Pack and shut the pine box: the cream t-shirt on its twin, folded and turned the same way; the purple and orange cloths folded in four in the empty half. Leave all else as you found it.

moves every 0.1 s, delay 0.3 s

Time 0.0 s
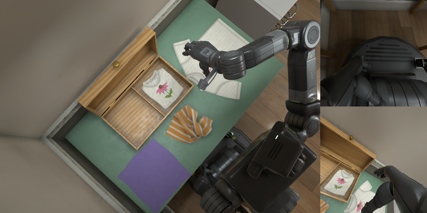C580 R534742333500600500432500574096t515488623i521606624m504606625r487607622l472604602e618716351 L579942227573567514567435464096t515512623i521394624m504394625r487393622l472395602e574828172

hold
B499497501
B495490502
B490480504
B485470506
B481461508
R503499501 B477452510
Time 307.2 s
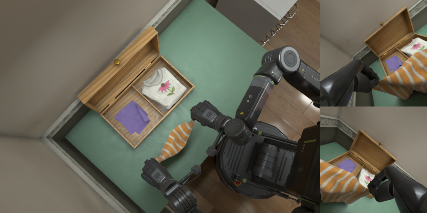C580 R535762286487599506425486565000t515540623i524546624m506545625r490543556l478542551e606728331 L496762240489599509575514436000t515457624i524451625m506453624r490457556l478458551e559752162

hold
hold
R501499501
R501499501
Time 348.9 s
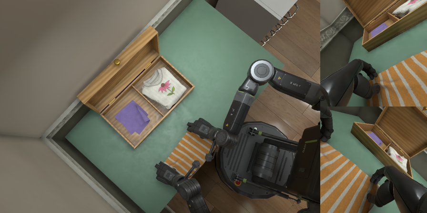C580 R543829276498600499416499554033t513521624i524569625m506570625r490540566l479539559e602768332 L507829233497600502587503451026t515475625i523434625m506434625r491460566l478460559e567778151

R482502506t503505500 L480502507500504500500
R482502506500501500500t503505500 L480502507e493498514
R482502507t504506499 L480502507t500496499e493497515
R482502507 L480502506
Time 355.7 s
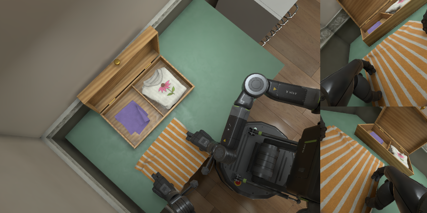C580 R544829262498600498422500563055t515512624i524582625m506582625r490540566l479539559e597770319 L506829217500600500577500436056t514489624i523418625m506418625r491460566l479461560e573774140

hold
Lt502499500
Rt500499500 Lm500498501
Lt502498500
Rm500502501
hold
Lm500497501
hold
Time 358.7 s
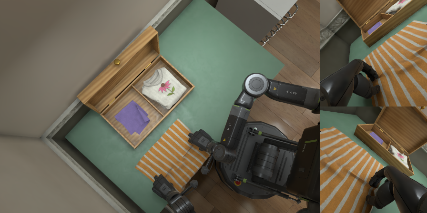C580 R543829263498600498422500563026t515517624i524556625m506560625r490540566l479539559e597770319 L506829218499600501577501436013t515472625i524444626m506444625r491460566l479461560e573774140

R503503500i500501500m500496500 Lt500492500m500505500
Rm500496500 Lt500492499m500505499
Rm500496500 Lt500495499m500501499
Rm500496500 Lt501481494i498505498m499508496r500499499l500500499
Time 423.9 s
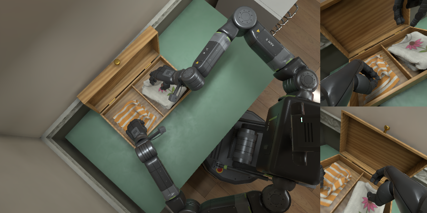C580 R499792324481597484419493558028t515525624i523569625m506569625r490540566l478539559e580750378 L479816281517597517570500429002t515461623i526444627m504444627r490459562l479460555e531781192

R501498500 L489495497m502497500
L494497498i499497500l500500502
Lt500499500
Lm500501499
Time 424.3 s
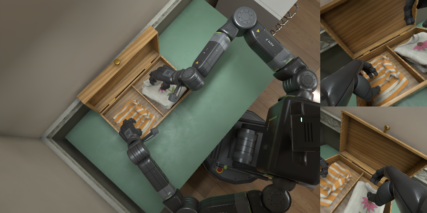C580 R499792324481597484419493558028t515525624i523569625m506569625r490540566l478539559e580750378 L472814280517597517570500429032t515477624i525431626m505430626r490460566l478460558e530779194

Li499501499m501501499l501501501
hold
Lt499500501
hold
R502499501 L502499501500501500500
R504498503 L504499504500501501500
R506498505 L507499508500502502500
R508497507 L509499511500502502500
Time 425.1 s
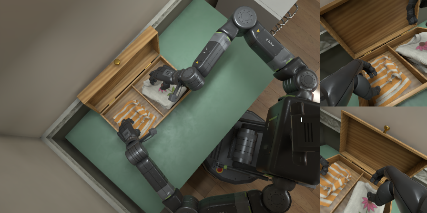C580 R499792324481597484419493558028t515525624i523569625m506569625r490540566l478539559e580750378 L472814280517597517570500429031t515476625i524431625m507431625r490460566l479461560e530779195

R508497508 L510499513500503502500
R508497508 L512500514499503503500e498499505
R508497508 L513501515499503503500e498499505
R507497507 L513501516500503503500
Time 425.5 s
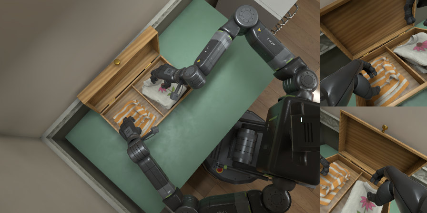C580 R501792327481597484419493558028t515525624i523569625m506569625r490540566l478539559e583750381 L474814283516597516568501427030t515476625i524431625m507431625r490460566l479461560e530780196

R505497504 L511504515500503504500
R503499501 L510509512499502504500
L508512509499501504500
L505514506
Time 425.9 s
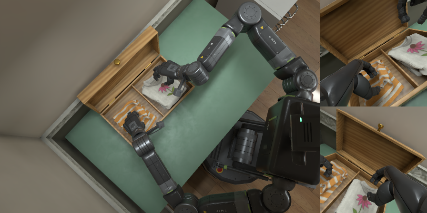C580 R503791330480597484419493558028t515525624i523569625m506569625r490540566l478539559e585750383 L478815289512598515565504424030t515476625i524431625m507431625r490460566l479461560e529780198

L502513502499500501500
L501511500499500501500
L501506500
hold
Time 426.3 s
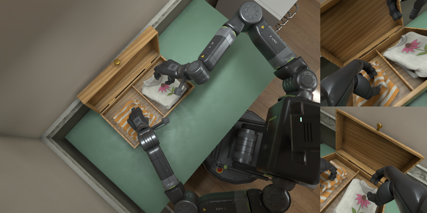C580 R504791330480597484419493558028t515525624i523569625m506569625r490540566l478539559e586750383 L480820293508599513563505423030t515476625i524431625m507431625r490460566l479461560e530783199

hold
hold
hold
Lt500494500i500504500m500505500
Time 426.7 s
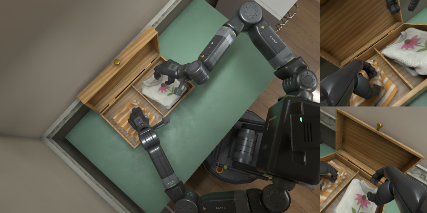C580 R504791330481597484419493558028t515525624i523569625m506569625r490540566l478539559e586750383 L480823293507599513563505423030t515476625i524431625m507431625r490460566l479461560e530784199

hold
Lt500494500i500504500m500505500
L501498500499500500500t500495500i500504500m500505500
Lt500495500i500504500m500505500
L502498500t500495500i500504500m500505500
L502498500500500499500t500495500i500504500m500505500
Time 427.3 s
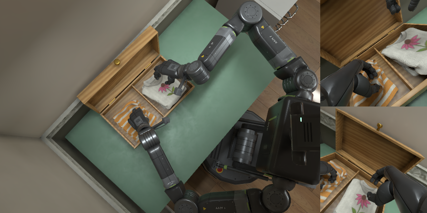C580 R504791330481597484419493558028t515525624i523569625m506569625r490540566l478539559e586750383 L480823293508599512563505423018t515469625i524436625m507437625r490460566l479461560e530784200

Lt500494500i500504500m500505500
Lt500494500i500505500m500505500
Lt500493499i500506500m500506500
Lt501491499i499507500m500506500
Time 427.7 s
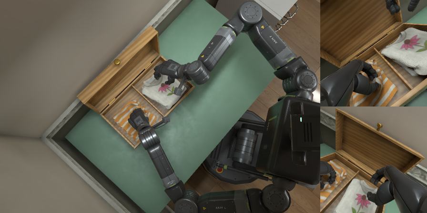C580 R504791330481597484419493558028t515525624i523569625m506569625r490540566l478539559e586750383 L481822293509599512563504423007t515464625i524440626m507443625r490460566l479461560e530783200

L501498499i499507499m500506499
Lt501495499i500507499m499507499
Lt501497498i500508498
Lt502482494i497510497m498509495r500500499l500500499
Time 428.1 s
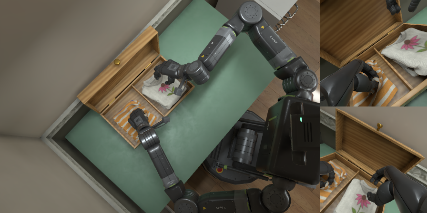C580 R504791330481597484419493558028t515525624i523569625m506569625r490540566l478539559e586750383 L481822293509599512563504423000t514461626i524445627m507448627r490460566l479461560e530783200

Lt504467486i495515493m498514491r500500497l500500497
Lt506457478i494519490m498518487
Lm498518488r500500497l501500497
Li494519491r500500497
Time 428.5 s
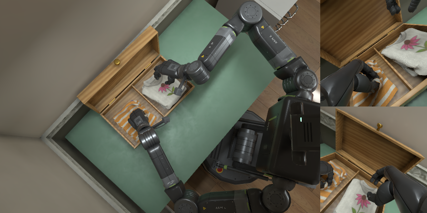C580 R504791330481597484419493558028t515525624i523569625m506569625r490540566l478539559e586750383 L481822293509599512563504423000t515460625i525447626m506451626r490460565l479461558e530783200

Lt504463480r500500497l501499498
Lr500500497l500499498
Lr500500497l500500498
L502499500499500500500r500499497l500500498
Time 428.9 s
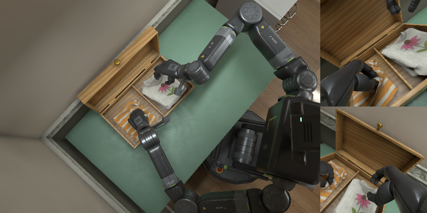C580 R504791330481597484419493558028t515525624i523569625m506569625r490540566l478539559e586750383 L481822293509599512563504423000t516457625i525447626m506452625r490460561l479461555e530783200

L504499500l500499498
L506498500499500499500
L507497499498500498500r499499499l500499499
L508497499498500498500l500499499
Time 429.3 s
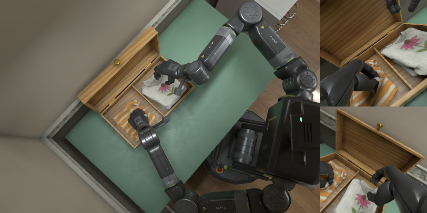C580 R504791330481597484419493558028t515525624i523569625m506569625r490540566l478539559e586750383 L481822293509599511563503423000t516456625i526447626m506452625r490460557l479460552e530783200

L509497500498500498500r500499499
L509498500497500498500r500498499
L509499500497500498500
L509500499498500498500
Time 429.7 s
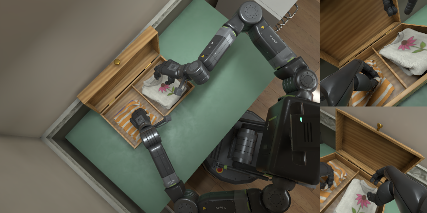C580 R504791330481597484419493558028t515525624i523569625m506569625r490540566l478539559e586750383 L484822293511599509564500423000t516456625i526447626m506452625r490459556l478459551e530783200

L509500499498500498500
L508500499498500499500
L507499499498500499500
L505500499
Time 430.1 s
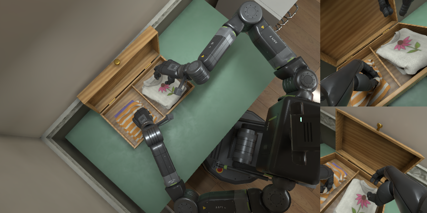C580 R504791330481597484419493558028t515525624i523569625m506569625r490540566l478539559e586750383 L487822293514599505564495423000t516456625i526447626m506452625r490457556l478458551e529782200

hold
hold
hold
L500498500499501499500t504465481i493519491m498516490
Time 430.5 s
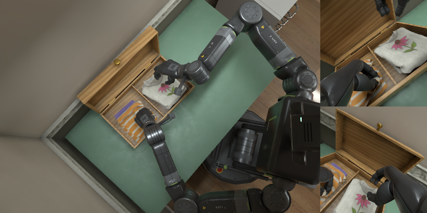C580 R504791330481597484419493558028t515525624i523569625m506569625r490540566l478539559e586750383 L489822292515599503564493423000t516456625i526447626m506452625r490457556l478458551e529782201

Lt503477489i495511495m499508494r500501502l500501501
L500498500499500499500t501499497i498498498m500493498r500502507l501502506
Lt500513500i500490499m500485500r500501506l501502505
Lt499516500i500489500m500485501r500501504l500501503
Lt498516501m500488502r500500502l500500502
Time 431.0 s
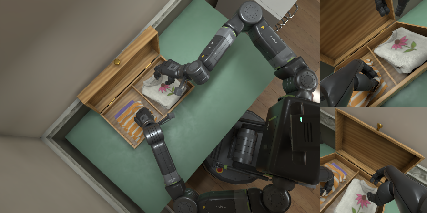C580 R504791330481597484419493558028t515525624i523569625m506569625r490540566l478539559e586750383 L489822293516599502563492423000t516456624i524445626m506449624r490459559l478460553e529782202

Lt499506500i500497500m500496500r500500502
Lt500501500m500501500r500500502
Lt500499500i500501500r500500502l500500502
L503495498m500501500
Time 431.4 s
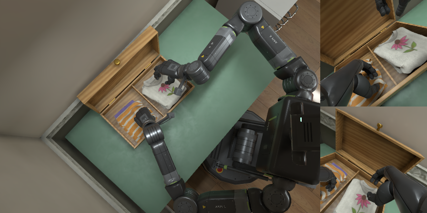C580 R504791330481597484419493558028t515525624i523569625m506569625r490540566l478539559e586750383 L489822293516599502563491423023t515472624i524435625m506434625r490459563l478461557e529781202

L506490496r500501501
L507485494r500501501
L506482493
L502479491502499500500
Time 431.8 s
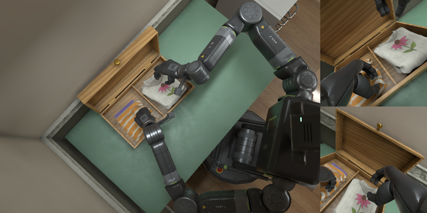C580 R504791330481597484419493558028t515525624i523569625m506569625r490540566l478539559e586750383 L490820292516599502563491423021t515471624i524436625m506436625r490459565l478461559e529781201

L498478490503499500500e499490489
L495479487504498499500
L493480485504498499500
L490483482505498499500
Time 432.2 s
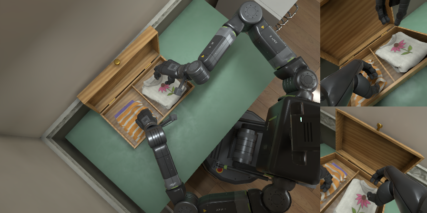C580 R504791330481597484419493558028t515525624i523569625m506569625r490540566l478539559e586750383 L491813289516599504564493423021t515471624i524436625m506436625r490460566l478461559e529778197

L488486481505498499500
L487488480504498498500
L488488480504498498500
L489489481503498498500
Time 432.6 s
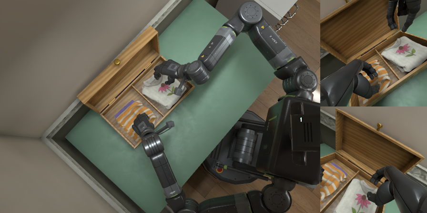C580 R504791330481597484419493558028t515525624i523569625m506569625r490540566l478539559e586750383 L487806283517598511566497425021t515471624i524436625m506436625r490460566l478461559e530776191

L490490483503498498500
L491491485503499499500
L493492488503499499500
L496495493
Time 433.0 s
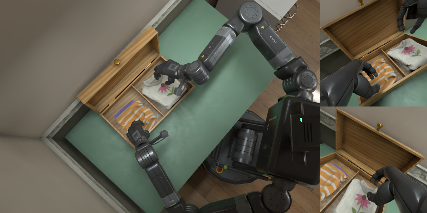C580 R504791330481597484419493558028t515525624i523569625m506569625r490540566l478539559e586750383 L482802275520597516568498427021t515471624i524436625m506436625r490460566l478461559e531775186

hold
hold
hold
hold
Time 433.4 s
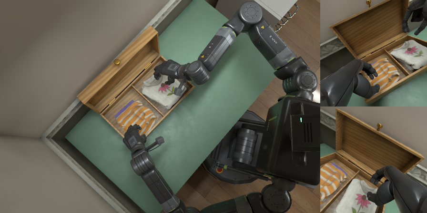C580 R504791330481597484419493558028t515525624i523569625m506569625r490540566l478539559e586750383 L480800272520596519569500427021t515471624i524436625m506436625r490460566l478461559e531775184

R500495499502498500500t500497500i500503500m500503500e499495499 L504496496t500503500i500497500m500497500
R500491497504495500500t500491500i500508500m500508500e499490498 L507494491500499501500t500508500i500491500m500491500
R500487496506493500500t500490500i500510500m500510500e498490497 L509491487t500513500i500486500m500486500
R499486495507491501500t500492500 L511489485499499501500t500516500i500484500m500484500
R499486495507490500500 L512489483
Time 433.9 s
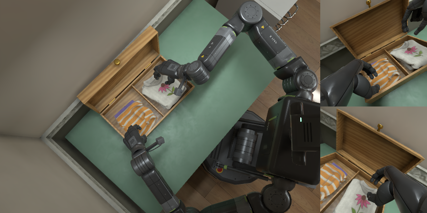C580 R503790330481597486417492555035t515522624i523572625m506572625r490540566l478539559e585748383 L481800271520596519569500427027t515474624i524432625m506432625r490460566l478461559e532775183

R498484496508490500500 L513490481499499501500m500494500
R498482495508490500500 L516493479
R499482494509489501500 L518495478
R499482494509488501500 L519496477
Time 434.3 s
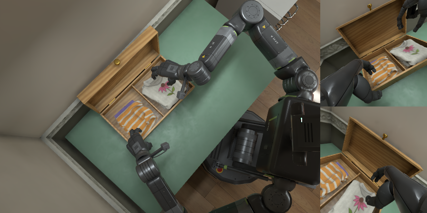C580 R503784328482598494411487543050t515514624i524579625m506579625r490540566l478539559e585745382 L485796264518597518570500428058t515490624i524417625m506416625r490460566l478461559e535773176

R499481494510487500500 L518496478499500500500
R498480494510487500500 L517496479499499500500
R497479494511487500500 L517496480e514494478
R494479495511486500500e498485494 L516497481
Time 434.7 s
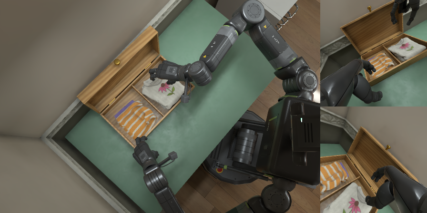C580 R502777326482598503405482526050t515514624i524579625m506579625r490540566l478539559e584741380 L492794255518597518570500429060t515490624i524416625m506416625r490460566l478461559e540773166

R490477496511486500500 L514497483
R487475498511486501500 L512497486500500500500
R486476498511486501500 L509497489
R486476497511486501500 L506498494
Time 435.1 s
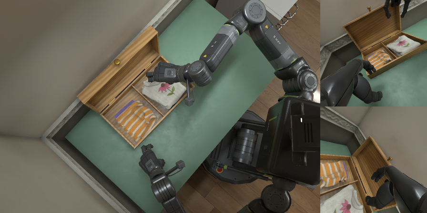C580 R499769324480597515402479504050t515514624i524579625m506579625r490540566l478539559e583735378 L499793247517597518571500429060t515490624i524416625m506416625r490460566l478461559e546771158

R486477497511486500500 L503499498499500500500
R486476497511485500500
R486476498511486500500
R487477499511486501500
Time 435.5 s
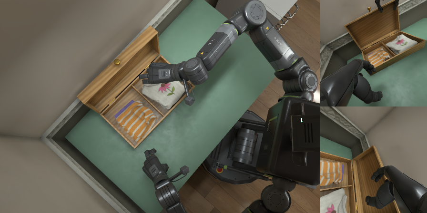C580 R493760323475593525404480482050t515514624i524579625m506579625r490540566l478539559e581731374 L501793244517597517571500430060t515490624i524416625m506416625r490460566l478461559e549770155

R486479500510486501500
R483485504510487501500e495494491
R480491509510487500500
R479495511510488500500
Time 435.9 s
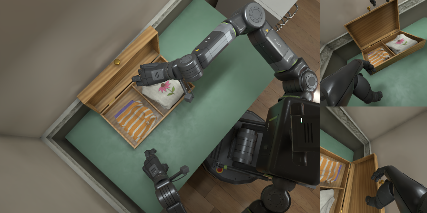C580 R486751323469589534410484460050t515514624i524579625m506579625r490540566l478539559e578728370 L501793244517597517571500430060t515490624i524416625m506416625r490460566l478461559e549770155

R480495511509488501500
R481495510509489501500
R482495510508489501500
R483496510508490500500
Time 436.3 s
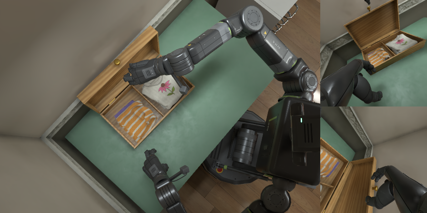C580 R477748326462584540418490444050t515514624i524579625m506579625r490540566l478539559e576728366 L501793244517597517571500430060t515490624i524416625m506416625r490460566l478461559e549770155

R485496509507491500500
R487496508506492500500
R489497506505493501500
R494498505504496501500
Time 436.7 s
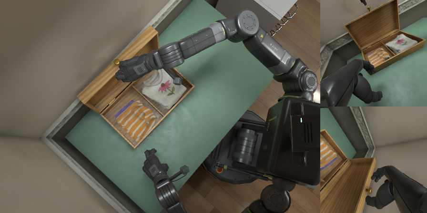C580 R469746330457579543427497432050t515514624i524579625m506579625r490540566l478539559e572729363 L501793244517597517571500430060t515490624i524416625m506416625r490460566l478461559e549770155

R499498502
hold
hold
hold
